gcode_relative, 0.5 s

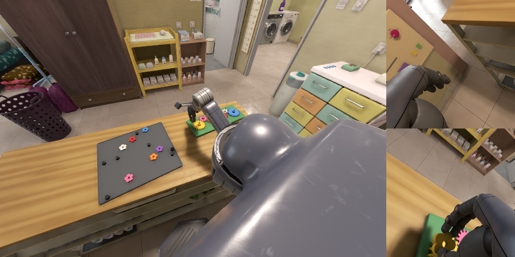R 441 -475 909, 0 0 -100, 82 -57 0, 21, tips 14 27 124, 24 61 125, 6 63 125, -10 43 56, -22 42 51. L 331 410 875, 0 0 -100, -87 -50 0, 96, tips 15 12 123, 21 -106 124, 4 -106 125, -13 -107 122, -28 -104 102. Base. Head -50 48. Camera 83 -61 1421, 43 -51 -74, -76 -65 0

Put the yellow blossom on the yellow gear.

T1 G91 G1 X-16.9 Y-43.7 Z-28.1 A0.2 B0.0 C-2.2 S6.0
T2 G91 G1 X-0.1 Y-0.3 Z0.2
